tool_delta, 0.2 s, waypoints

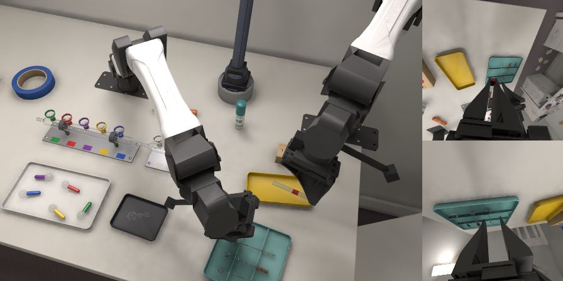R 46 737 287, 58 81 -13, 23 -1 97, 28. L 203 642 319, -28 92 -27, -38 -37 -85, 9. Camera 776, 0 81 58, 100 0 0

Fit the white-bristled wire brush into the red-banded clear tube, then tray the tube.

R507498509501500501500 L500500500500500500498
